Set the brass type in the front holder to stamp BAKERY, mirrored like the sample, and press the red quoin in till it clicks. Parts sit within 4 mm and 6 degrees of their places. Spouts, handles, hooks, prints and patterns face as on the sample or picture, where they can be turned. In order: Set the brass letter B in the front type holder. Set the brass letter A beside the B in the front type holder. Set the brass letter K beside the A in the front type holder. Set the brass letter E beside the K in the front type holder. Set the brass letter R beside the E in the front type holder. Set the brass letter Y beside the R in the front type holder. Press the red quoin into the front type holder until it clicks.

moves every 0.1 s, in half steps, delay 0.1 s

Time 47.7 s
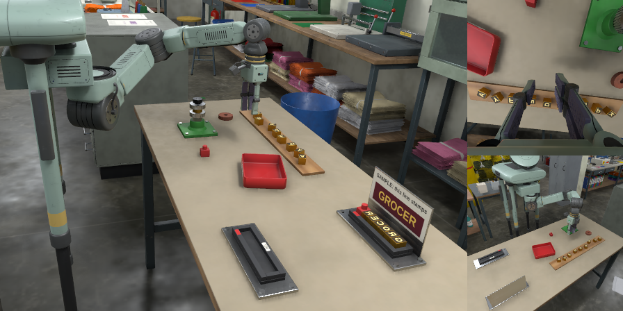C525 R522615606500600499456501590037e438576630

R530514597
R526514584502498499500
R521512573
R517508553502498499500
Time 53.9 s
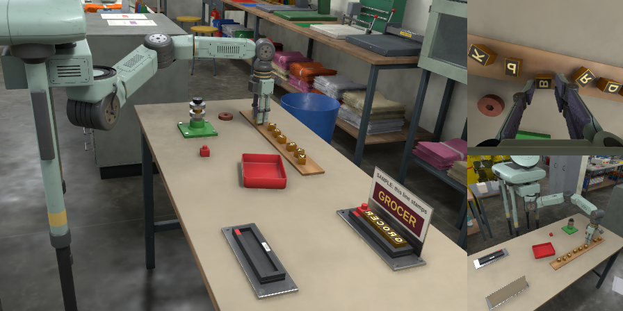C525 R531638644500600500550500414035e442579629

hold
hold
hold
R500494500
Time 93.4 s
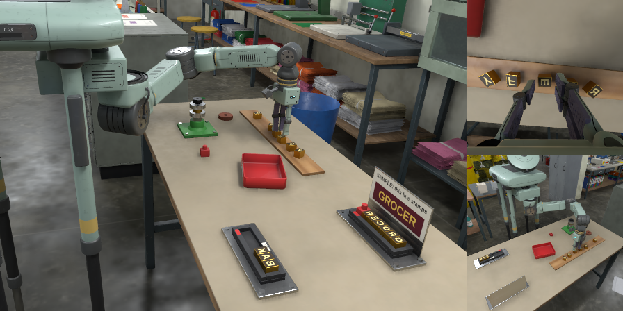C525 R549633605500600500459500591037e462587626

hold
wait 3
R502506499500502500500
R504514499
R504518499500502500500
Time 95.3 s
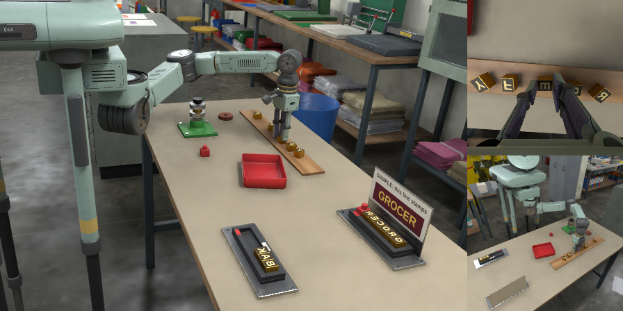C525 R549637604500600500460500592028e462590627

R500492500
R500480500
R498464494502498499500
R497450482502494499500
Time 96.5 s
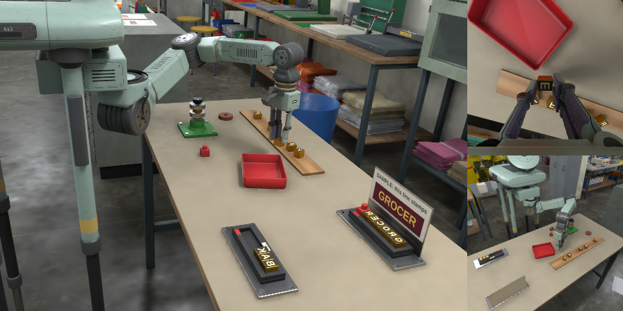C525 R542626565500600501431500573028e470575619

R480498393500472500500
R480498393498474501500
R479498392498472501500e551488460
R480500393498472501500e556496457
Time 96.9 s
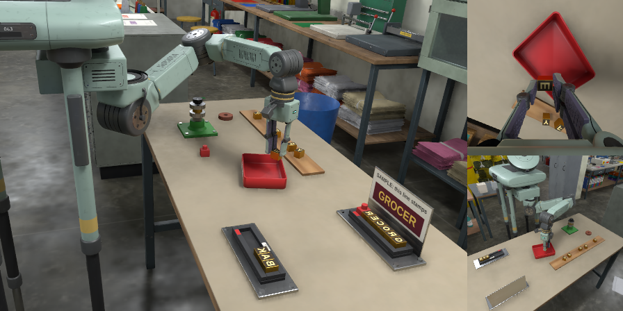C525 R538626542500600501418500557028e480570611

R480500393500474500500e566512454
R481498391500472500500e566506446
R481500391498472501500e559494437
R480500393498472501500e560506435
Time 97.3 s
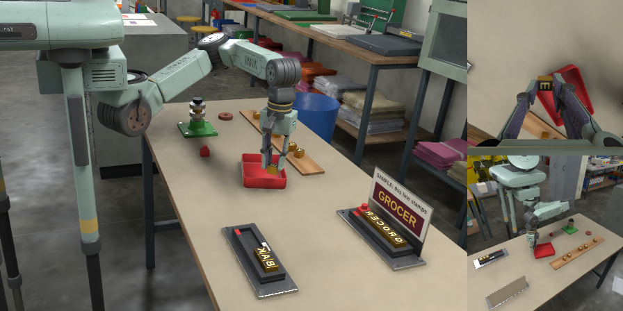C525 R534626521500600501409499541028e491571603

R480498395500472500500e561508428
R480500395500472500500e553496422
R480500393498474499500e551508419
R480498393498474499500e548510413
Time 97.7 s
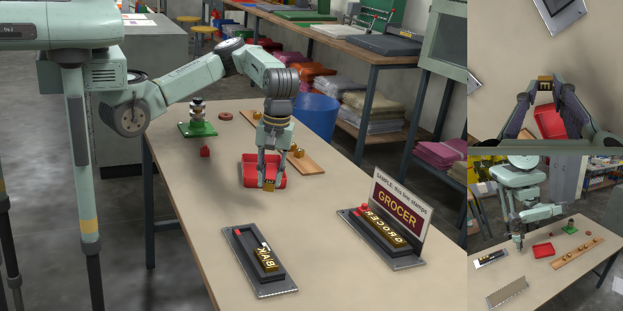C525 R529626498499600501402499522028e504571586

R479498392498472501500
R480498393500472500500
R480500395499472498500e529504404
R482500395498472499500e528520402
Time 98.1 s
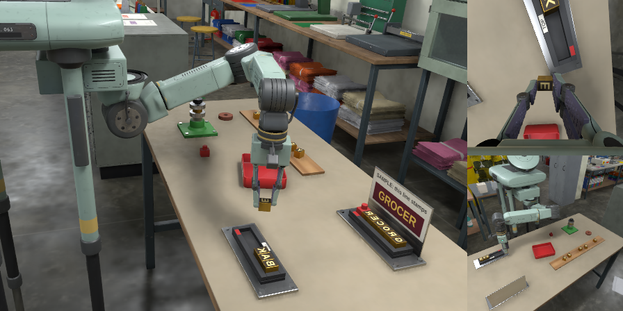C525 R524626472500600501400500498028e514571561

R482502403498474501500e518512410
R484502417500474500500e506498421
R487504433499472498500
R492512457498472499500
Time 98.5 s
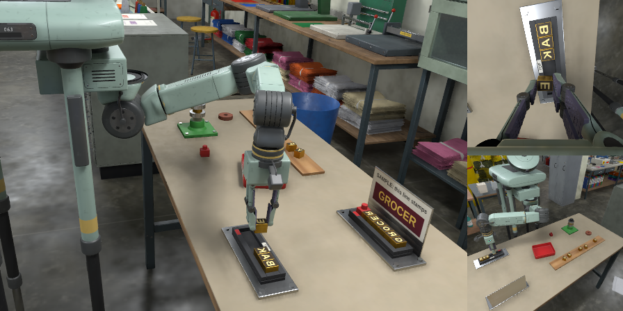C525 R521627453500600501402500478028e516572543

R495514476498478499500
R499510490
R499506498500498500500
hold
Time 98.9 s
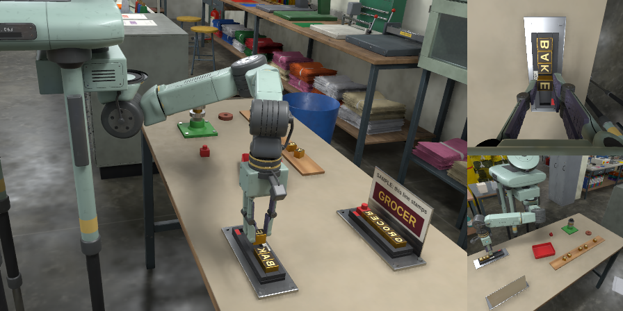C525 R520629450500600500405500468028e516572540

hold
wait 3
R502508499
R502516499500498500500
R500518500
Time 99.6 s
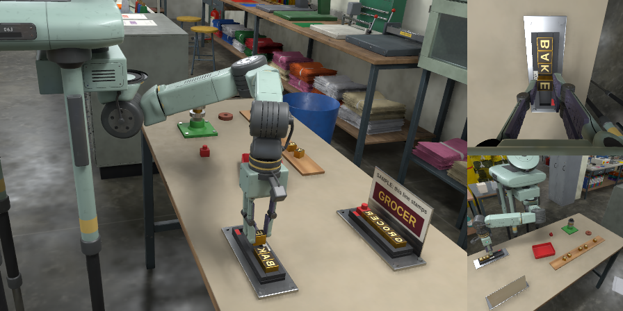C525 R520631450500600500405500468028e517573540

R500514500
R500510500
R498508499
R498508499
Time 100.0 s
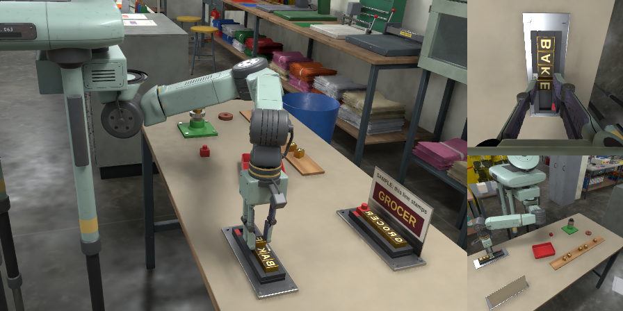C525 R521634450500600500405500467028e517574540

R499508498
R501508498
R504508499
hold
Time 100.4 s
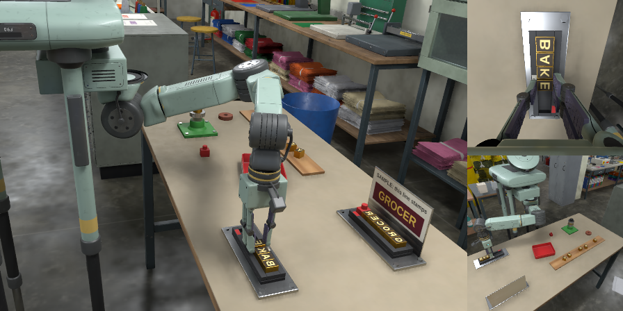C525 R520636449500600500405500467028e518575540

hold
R502502499500500500510
R502502499500500500509
hold
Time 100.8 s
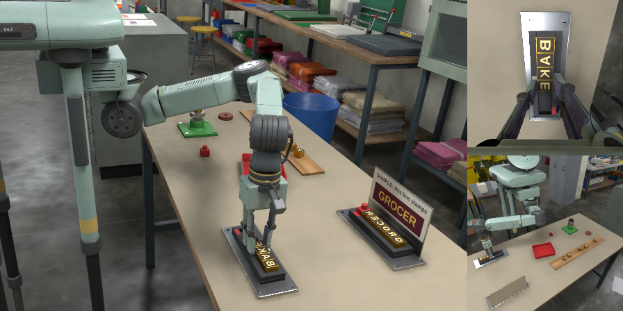C525 R521636449500600500405500468028e518575540

hold
R498498501
R500486500500496500500
R501474504500492500500
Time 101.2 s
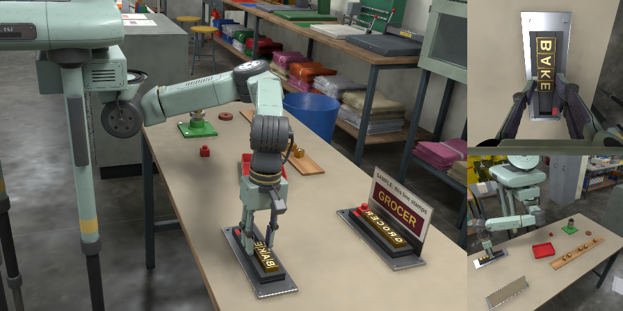C525 R521636449500600500406500467037e517575540

R503468524500480500500
R506468548500468500500
R509476574500462500500e496496572
R512488592500462500500e498518588
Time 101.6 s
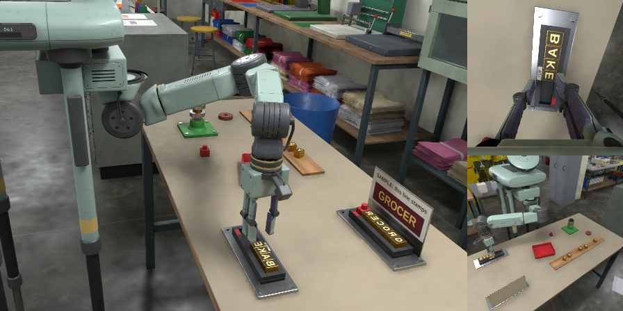C525 R521630455500600500411500454037e516571545

R514496600500462500500e490512596
R512500599501462502500
R512500599501462502500
R512500601502462501500
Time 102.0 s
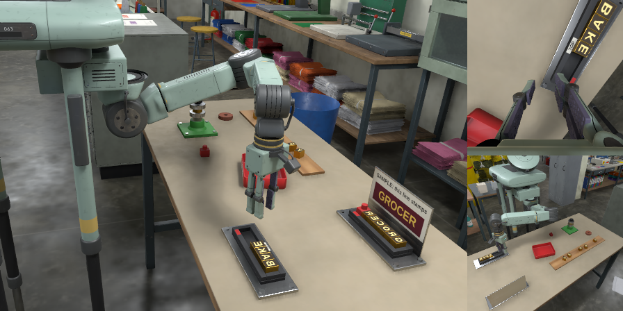C525 R524628478500600499430499428037e512573571

R513500602502462501500
R512500599500462500500
R514500600500462500500
R514500600502462501500
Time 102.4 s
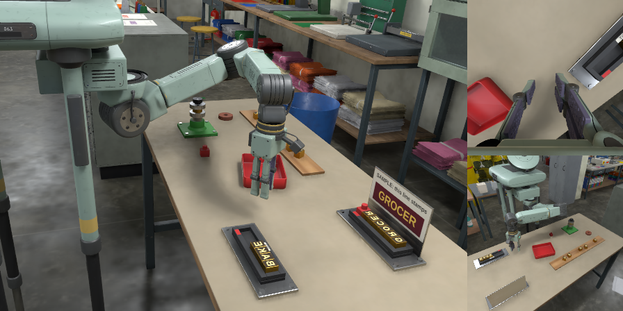C525 R527628497500600499451499413037e505572586

R512500599502462501500
R512500601500462500500
R512500601500462500500e440510565
R513500602502462501500
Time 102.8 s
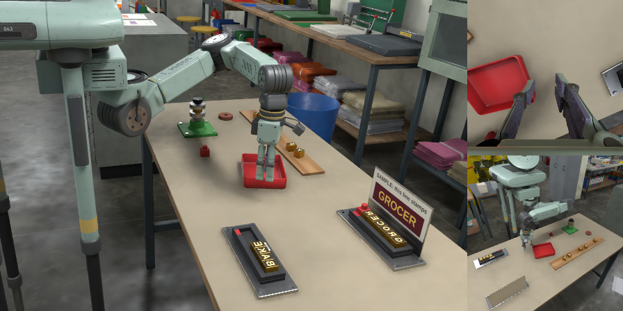C525 R530628522500600499482499402037e488572606

R512500599502464501500
R512500601502462499500
R512500601500462500500
R515500602500462500500
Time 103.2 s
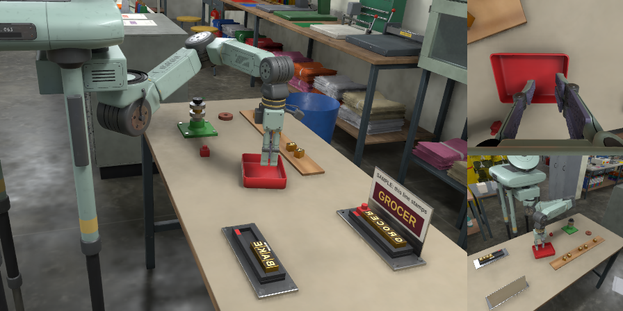C525 R532628544500600499510499400037e475573616

R514500600502462499500
R512500601502462501500
R513500602502462501500
R512500601500462500500
